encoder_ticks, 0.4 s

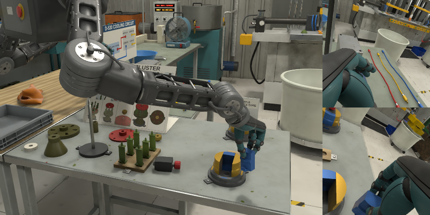R joints -50 43 39 98 74 -36 -26, 303 -638 134, 7 -4 -100, 99 -11 7, 17, tips 15 29 124, 24 61 125, 6 61 125, -10 42 56. L joints -27 17 26 130 60 -56 30, 426 311 287, 33 -72 -61, -91 -41 -1, 96, tips 15 12 123, 21 -106 124, 4 -106 125, -13 -107 122. Torso joints 517. Camera -445 -1099 580, 62 70 -34, 75 -67 -1
1482,2533,2491,3158,2887,1638,1751,17,15,29,124,24,61,125,6,61,125,-10,42,56,1741,2244,2342,3526,2727,1416,2384,96,15,12,123,21,-106,124,4,-106,125,-13,-107,122,517

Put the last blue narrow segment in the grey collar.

1484,2506,2506,3191,3026,1561,1465,2,18,55,115,22,47,120,6,49,119,-10,42,57,1742,2244,2342,3527,2726,1415,2386,96,15,12,123,21,-106,124,4,-106,125,-13,-107,122,516
